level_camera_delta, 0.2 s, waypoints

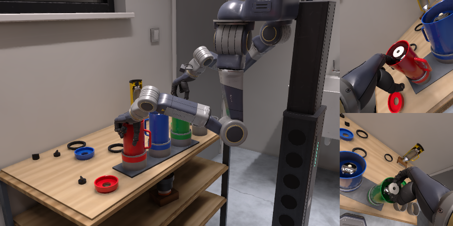R 45 383 1359, 0 100 0, -74 0 67, 31, tips 15 21 125, 24 67 125, 6 66 125, -10 43 56, -22 42 51. L -162 454 1080, -13 99 10, 66 16 -74, 54, tips 15 -12 125, 24 -81 126, 6 -82 126, -10 -40 66, -21 -39 60. Base. Camera 615, 0 31 95, 100 1 0

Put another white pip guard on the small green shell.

R499513500500500500485t502516497i499492498m500493497r500500500l501499501 L500499500501500500502t500500500i501497500r500500499l500500500 B500500500
